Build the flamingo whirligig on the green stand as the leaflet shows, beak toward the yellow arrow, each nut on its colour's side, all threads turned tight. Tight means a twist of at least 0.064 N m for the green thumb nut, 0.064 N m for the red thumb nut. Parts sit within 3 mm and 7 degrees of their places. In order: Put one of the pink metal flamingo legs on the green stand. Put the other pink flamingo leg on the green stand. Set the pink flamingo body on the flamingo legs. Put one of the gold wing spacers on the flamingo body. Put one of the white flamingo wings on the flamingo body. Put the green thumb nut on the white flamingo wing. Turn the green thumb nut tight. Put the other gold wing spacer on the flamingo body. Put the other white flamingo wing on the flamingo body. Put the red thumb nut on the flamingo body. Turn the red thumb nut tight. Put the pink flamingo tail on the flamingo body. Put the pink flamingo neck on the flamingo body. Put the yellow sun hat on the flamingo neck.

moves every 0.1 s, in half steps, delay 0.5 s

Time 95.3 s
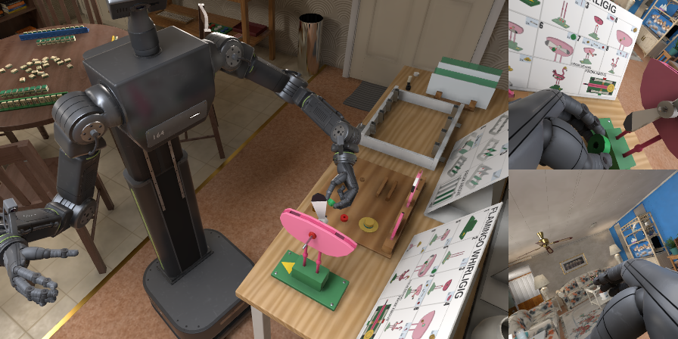C544 R404650341597524499508465407081t513490603i518589604m503590605r489590602l476588586e364698419 L544700419431537438428466560017t512477605i520448605m505447605r491464547l482465543e521677526

L488482469489478537500
L479486460492484528500
L471490456495490518500
L472494466
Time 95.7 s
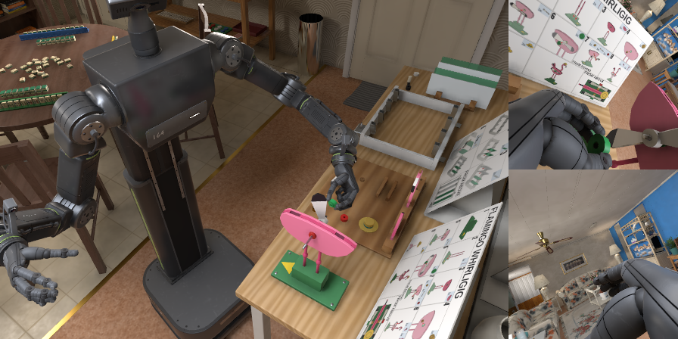C544 R404650341597524499508465407081t513490603i518589604m503590605r489590602l476588586e364698419 L543695414434517427429453553017t512477605i520448605m505447605r491464547l482465543e519679524

L483496481t500488497m500508497
hold
hold
hold
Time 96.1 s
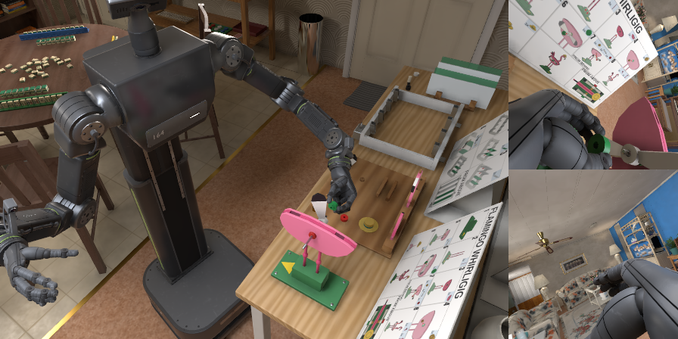C544 R404650341597524499508465407081t513490603i518589604m503590605r489590602l476588586e364698419 L542692408441501419434443548017t512477605i520448605m505447605r491464547l482465543e518682521

hold
hold
hold
L496498498
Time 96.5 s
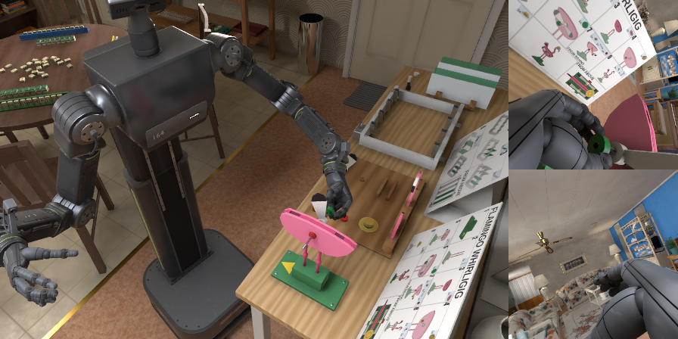C544 R404650341597524499508465407081t513490603i518589604m503590605r489590602l476588586e364698419 L539692404442499419435441548017t512477605i520448605m505447605r491464547l482465543e518683520

L494498494
L493498489i499503500
L495498490
L493500491
L492500493
L492498493502502498500
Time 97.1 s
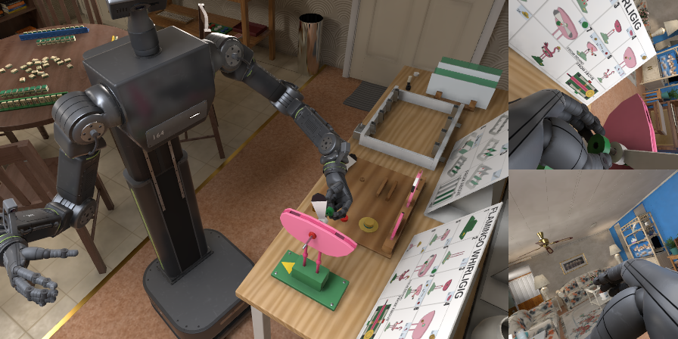C544 R404650341597524499508465407081t513490603i518589604m503590605r489590602l476588586e364698419 L539692404442499419435441548017t512477605i520448605m505447605r491464547l482465543e518683519

L491496491504504498500
L491496489506504496500
L493496489506506496500
L493498491504504496500
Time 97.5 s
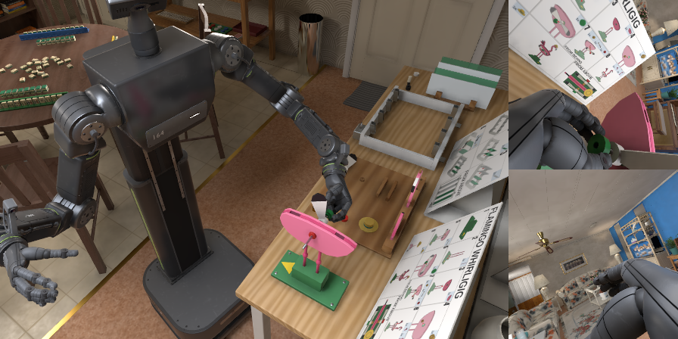C544 R404650341597524499508465407081t513490603i518589604m503590605r489590602l476588586e364698419 L538692402442499419435441548017t512477605i520448606m505447605r491464547l482465543e518683518

L498500502498498500500
hold
hold
hold
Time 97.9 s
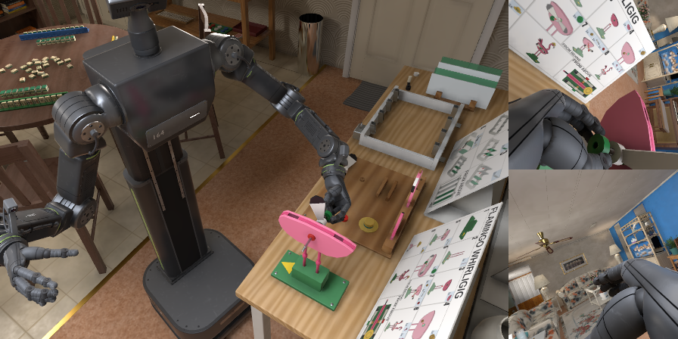C544 R404650341597524499508465407081t513490603i518589604m503590605r489590602l476588586e364698419 L537691401440502420435441548017t512477605i520448606m505447605r491464547l482465543e519683516

hold
hold
L502498504
L503498508
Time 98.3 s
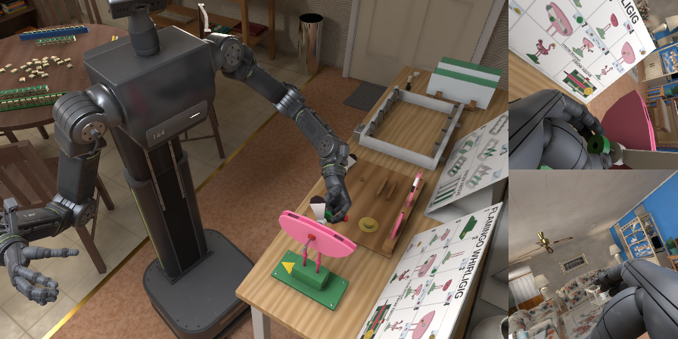C544 R404650341597524499508465407081t513490603i518589604m503590605r489590602l476588586e364698419 L537692401440502420434442548017t512477604i520448606m505447605r491464547l482465543e519683517

L503498510
hold
hold
hold
hold
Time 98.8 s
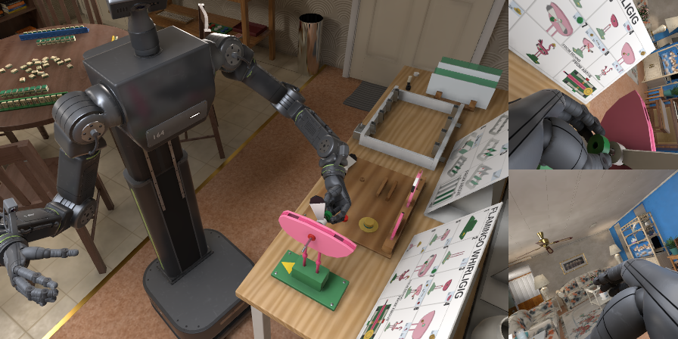C544 R404650341597524499508465407081t513490603i518589604m503590605r489590602l476588586e364698419 L537692401441501420434442548017t512477605i520448606m505447605r491464547l482465543e519683517

hold
hold
L500496504
L498496504
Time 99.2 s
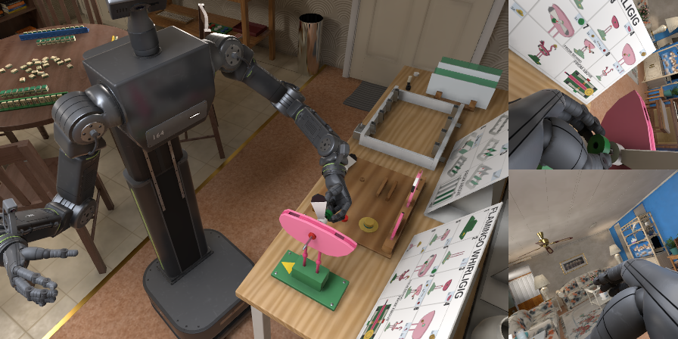C544 R404650341597524499508465407081t513490603i518589604m503590605r489590602l476588586e364698419 L538691402441501420434442548017t512477605i520448606m505447605r491464547l482465543e519683518

L496496502
L494498498
L494498494
L494498494
hold
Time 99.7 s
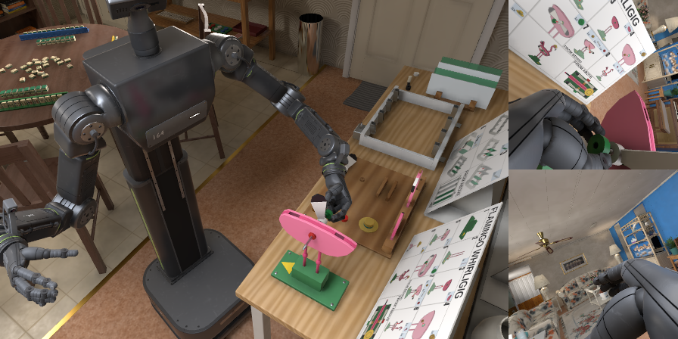C544 R404650341597524499508465407081t513490603i518589604m503590605r489590602l476588586e364698419 L538691402441501420434442548017t512477605i520448606m505447605r491464547l482465543e519683518

hold
hold
hold
hold
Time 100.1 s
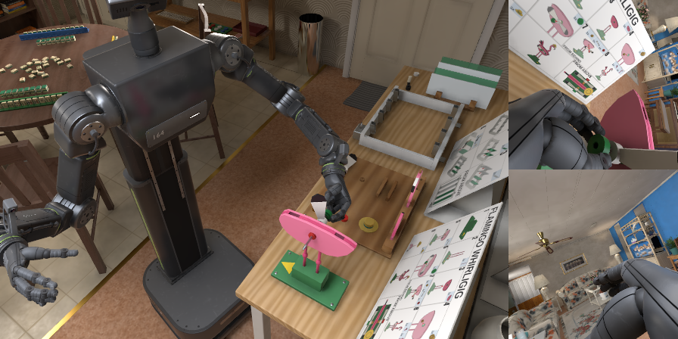C544 R404650341597524499508465407081t513490603i518589604m503590605r489590602l476588586e364698419 L537691401441501420434442548017t512477605i520448606m505447605r491464547l482465543e519683517

L498500500
L494498496502498500500
L490498493502496498500
L490498493502496498500
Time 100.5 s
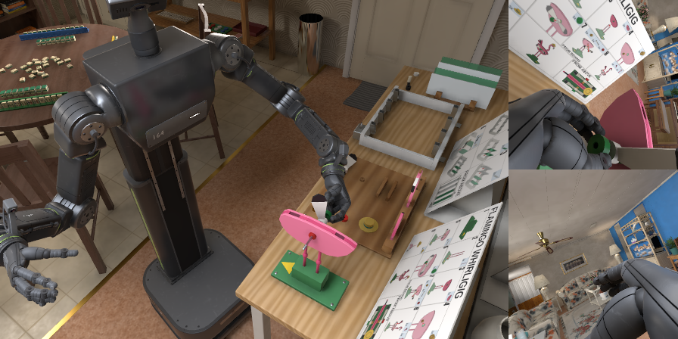C544 R404650341597524499508465407081t513490603i518589604m503590605r489590602l476588586e364698419 L537691401441501420434442548017t512477605i520448606m505447605r491464547l482465543e519683517

hold
hold
hold
hold
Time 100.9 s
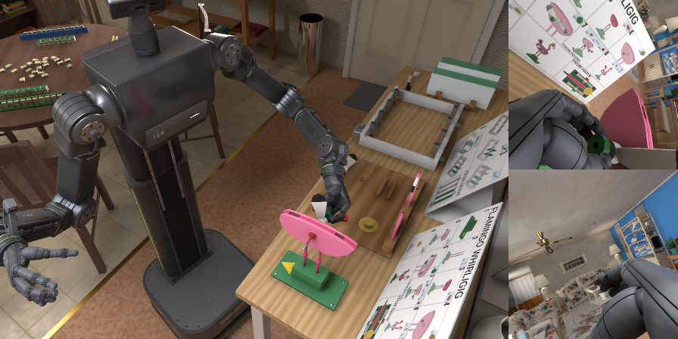C544 R404650341597524499508465407081t513490603i518589604m503590605r489590602l476588586e364698419 L537691400441502419434441547017t512477605i520448606m505447605r491464547l482465543e519683517

L498498502498498502500t501487496i500505498m500509496
L498500502492496499500t501485496i500506498
L498498502476496476500m500510495
L496498502459498447500
L498496502447500424500e442544494
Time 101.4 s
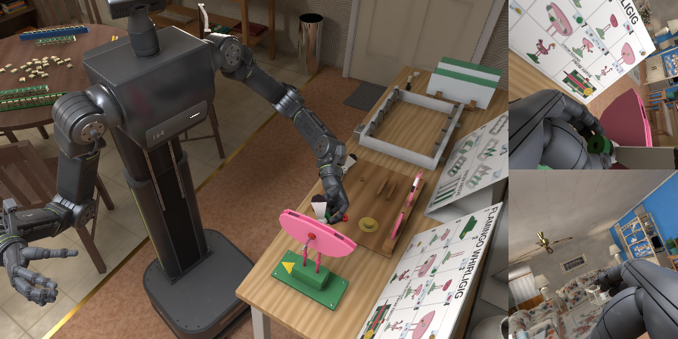C544 R404650341597524499508465407081t513490603i518589604m503590605r489590602l476588586e364698419 L536691400442503418433441546017t512477605i520448606m505447605r491464547l482465543e518683517

L500498502442498416500i499504498m500509496
L502498502440498414500
L502500504434496407500
L498500504427498397500e390558380
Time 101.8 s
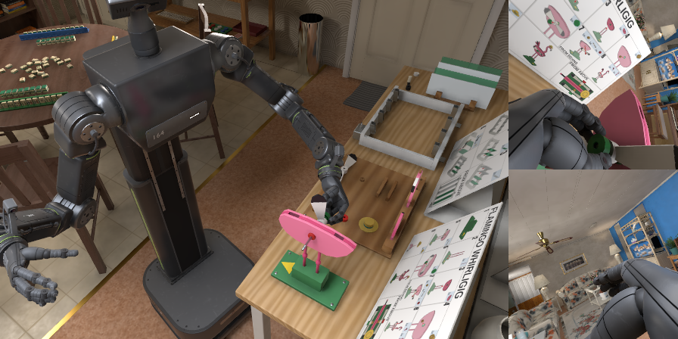C544 R404650341597524499508465407081t513490603i518589604m503590605r489590602l476588586e364698419 L536691400443500418427453550017t512477605i521449605m505448605r491464547l482465543e516685517

L498500504421498388500e436530377
L496498504418498384500e494502387
L500496504432498409500e521490419
L500496504456498443500
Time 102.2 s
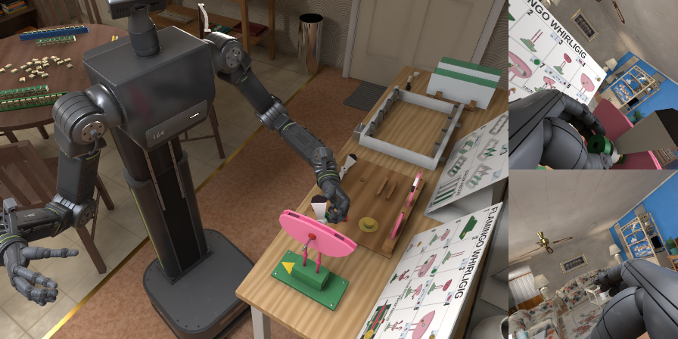C544 R404650341597524499508465407081t513490603i518589604m503590605r489590602l476588586e364698419 L536691400443501418418508557017t512478605i520449605m505448605r491464547l482465543e499697509

hold
hold
hold
hold
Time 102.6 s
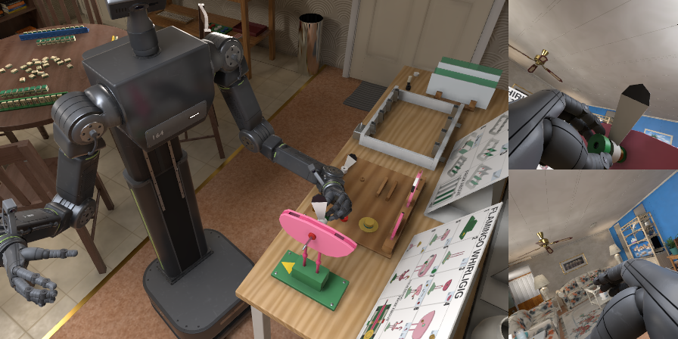C544 R404650341597524499508465407081t513490603i518589604m503590605r489590602l476588586e364698419 L535691400444501417443572540017t513477605i520449605m505448605r491464547l482465543e493700492

hold
Lt500490498i499503500m500506498
L500498504t500498500i500501500m500501500
L498498506t500501500i500499500m500499500
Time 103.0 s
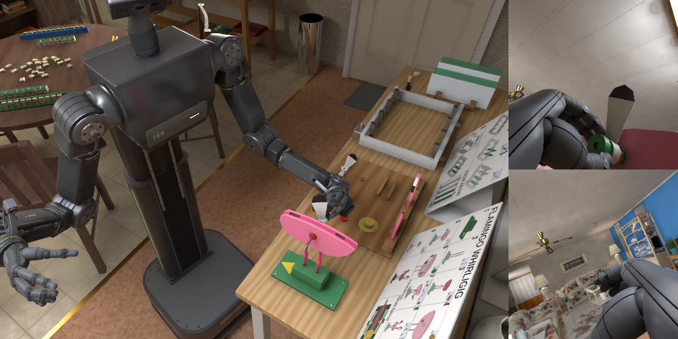C544 R404650341597524499508465407081t513490603i518589604m503590605r489590602l476588586e364698419 L536691400444500417451581533017t513477605i520449605m505448605r491464547l482465543e495699489

L498500506504500506500t500501500i500498500m500499500
L500500504524500534500t500501500i500498500m500498500
L500500502548500567500t500502500i500497500m500497500
L500498502566500595500t500506500i500492500m500492500r500500501l500500501e514494615
L500496502573498607500t500505500i500492500r500503503l500501503
L500496502573498609500t500503499r500502505
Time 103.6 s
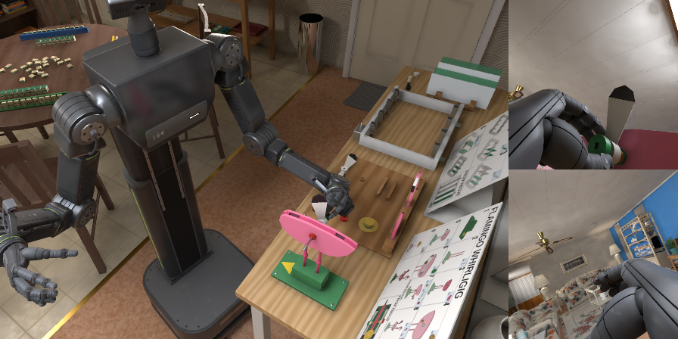C544 R404650341597524499508465407081t513490603i518589604m503590605r489590602l476588586e364698419 L535691400444500417451581533019t513479605i521448605m505447605r491464547l482465543e495699489

L498496500569498605500i500497500m500498500r500501503l500502504
L498500502562498594500m500499500r500500502l500500503
L500502504557498582500r500500502
L505506510551496574500l501500501
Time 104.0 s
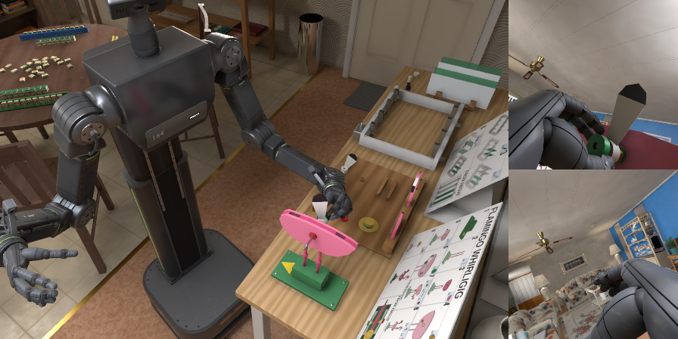C544 R403650341597524499508465407081t513490603i518589604m503590605r489590602l476588586e364698419 L536691400443501418429549550029t513483605i520442605m505441605r492464548l482465543e496699504

L511506515551496570500r500500502l500500501
L515508517553496570500r500500502l500500501
L513504517555498572500l500500501
L513504513561498580500r500500502e545370453
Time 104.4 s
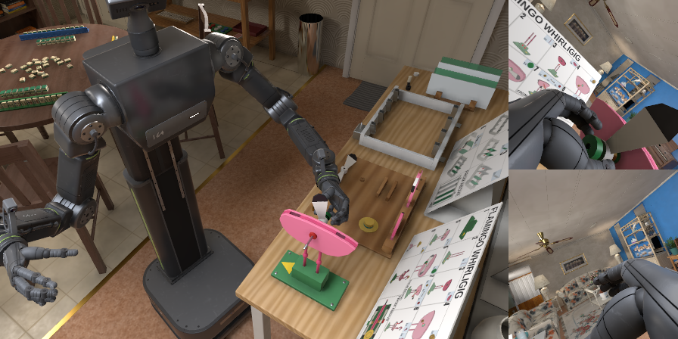C544 R404650341597524499508465407081t513490603i518589604m503590605r489590602l476588586e364698419 L535690398442499419419490558034t513484604i520438605m505438605r492466551l482467547e517684518

L511502509568500591500e532394446
L510502507564500587500e519432453
L506498504546500559500e510464467
hold
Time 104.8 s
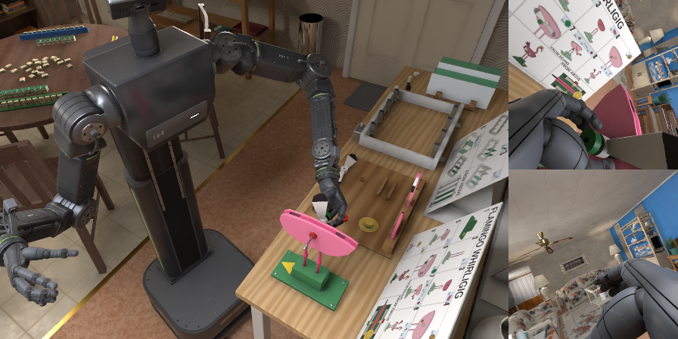C544 R404650341597524499507465407081t513490603i518589604m503590605r489590602l476588586e364698419 L534691399443498418435440547035t513484604i520438605m505437605r492466554l481466549e542648514

hold
hold
hold
L498500502t500498500i499502500m500502500l501501501
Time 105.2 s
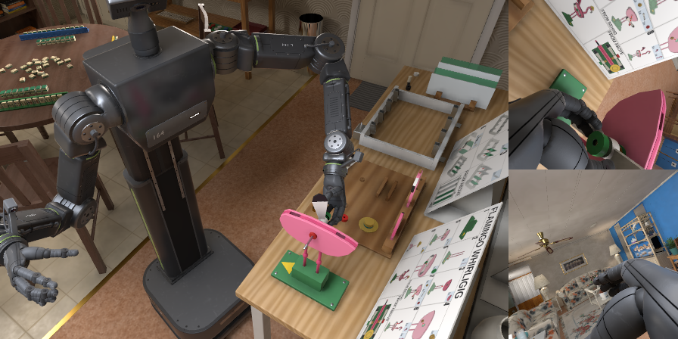C544 R404650341597524499508465407081t513490603i518589604m503590605r489590602l476588586e364698419 L536691400444498417473406520035t513484604i520438605m505437605r492466556l482467549e546636507

Lt500496500i499505500m500505500
Lm500505500
Lt500496500i500505500m500505500
Lt500497500i500505500m500505500
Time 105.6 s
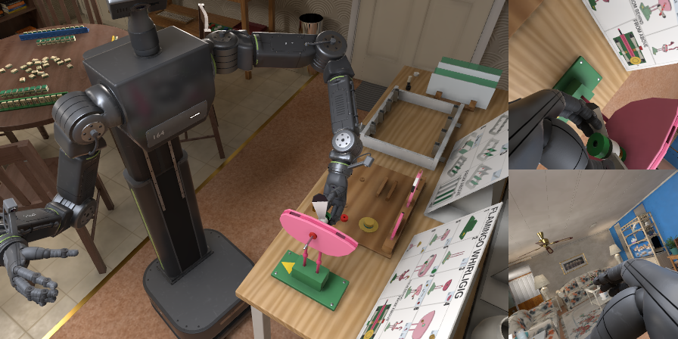C544 R404650341597524499508465407081t513490603i518589604m503590605r489590602l476588586e364698419 L536691400444500417480403514035t513484604i520438605m505437605r492466556l482467549e546635507

L498498502496500494500t500497500i500505500m500505500
L498498502476500466500t500497500i500505500m500505500
L498498502454500433500t500499501i500505500m500501500
L498498502440500414500t499500500i500501500m500501499
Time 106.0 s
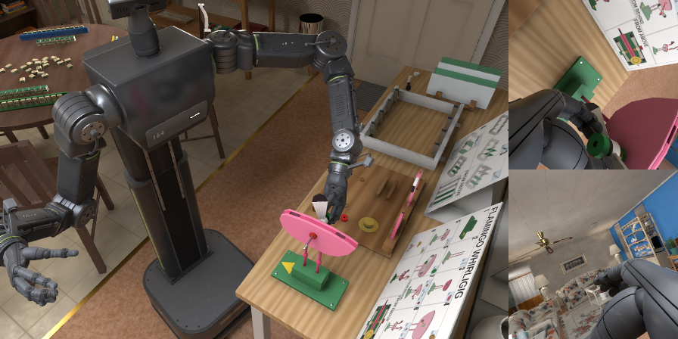C544 R404650341597524499508465407081t513490603i518589604m503590605r489590602l476588586e364698419 L536691400444500417480403513026t513481604i520443605m505442605r492467556l482467550e546635507

L496496502436500408500t500493499i500502499m500503499r500500499l500500499
L498496502442500416500t501487497i499504498m500506498r500500497l500500498
L498496502449498426500t501484495i499506497m499507497
L498496502456498439500t501486496i499507498m499507497l501500498
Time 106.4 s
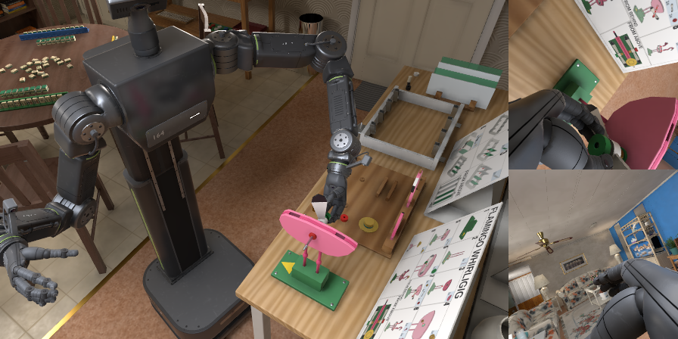C544 R404650341597524499508465407081t513490603i518589604m503590605r489590602l476588586e364698419 L536691400444500417467408523020t513480605i520447606m505446606r492467556l482467550e545637509

L500498502462496445500t500485496i499508498m499509497r500500498l501500498e389670535
L504500506463496447500r500500498e363678517
L506500506456496437500r500500498l500500498
L505502508445496422500r500500498l500500498
